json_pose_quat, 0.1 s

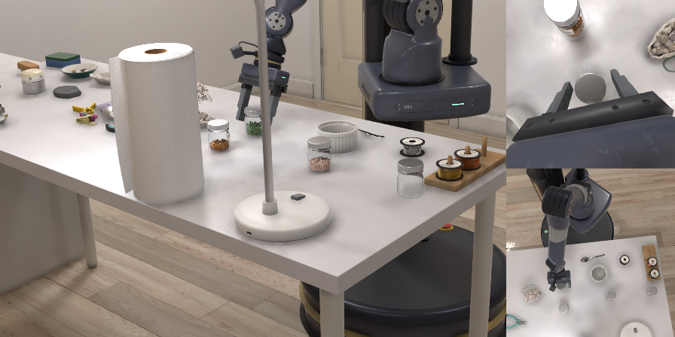R 255 -402 38, 27 -30 -92, -73 -68 1, 74. Camera 2070 -439 636, -93 1 -37, 4 100 -5
{"arm": {"position": [0.255, -0.402, 0.038], "rotation": [0.085, 0.897, -0.392, 0.185], "gripper": 0.074}}

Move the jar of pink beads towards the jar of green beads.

{"arm": {"position": [0.254, -0.400, 0.044]}}
